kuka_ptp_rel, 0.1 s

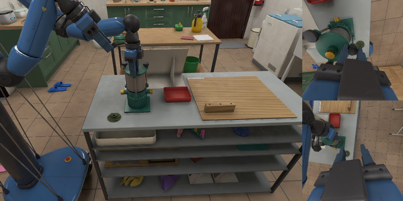R joints -18 23 123 0 -110 0, 568 -62 450, 54 17 -82, 30 -95 0, 49. L joints -12 39 62 0 -101 -5, 644 94 259, 0 0 -100, -30 -95 0, 30. Torso joints 831. Base. Camera 729 -718 682, -1 80 -59, 100 0 -1

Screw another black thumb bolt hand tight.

L: PTP_REL {A1 -0.04, A2 -0.10, A3 0.18, A4 -0.04, A5 -0.06, A6 -11.76}
L: GRIP(0.0)
